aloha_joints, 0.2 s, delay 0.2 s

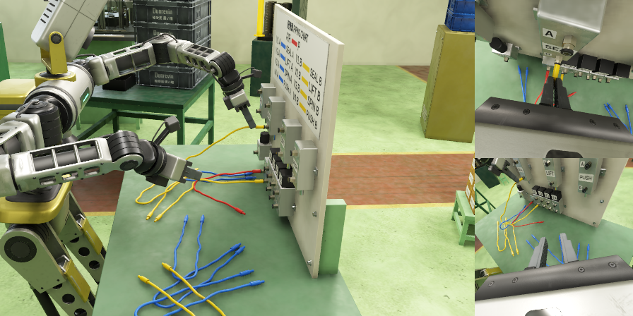R joints 92 106 -86 122 -51 46 -43, 390 -322 288, 59 62 -51, 72 -69 0, 26. L joints 104 29 -99 86 -101 75 60, 583 124 246, 46 2 -89, 2 -100 -1, 4. Torso joints 412. Base. Camera 383 -1331 758, 10 91 -39, 99 -9 3
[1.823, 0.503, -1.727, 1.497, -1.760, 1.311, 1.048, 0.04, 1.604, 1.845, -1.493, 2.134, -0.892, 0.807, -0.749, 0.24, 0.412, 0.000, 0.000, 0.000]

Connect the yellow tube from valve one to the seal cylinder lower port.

[1.827, 0.522, -1.722, 1.545, -1.760, 1.324, 1.081, 0.00, 1.605, 1.847, -1.493, 2.135, -0.891, 0.808, -0.750, 0.24, 0.412, 0.000, 0.000, 0.000]
